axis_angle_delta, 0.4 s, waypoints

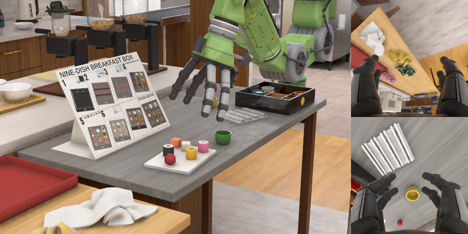R 457 -392 122, -1 -1 -100, 86 51 -1, 55, tips 19 -36 147, 18 35 147, -18 36 147, -18 -35 147. L 255 633 322, 27 26 -93, -69 72 0, 126, tips 18 74 147, 18 -74 147, -18 -74 147, -18 74 147. Base. Camera -78 1765 642, 30 -91 -28, -95 -32 0

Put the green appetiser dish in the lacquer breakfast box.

right position: 0.3 11.1 -0.1; rotation: 0.02 0.00 1.00 17.3; gripper: 5.6; thumb: 0.0 0.0 0.0; index: 0.0 0.0 0.0; middle: 0.0 0.0 0.0; ring: 0.0 0.0 0.0
left position: 0.0 0.0 0.0; rotation: 0.77 -0.61 -0.18 0.1
base: 0.0 0.0 0.0
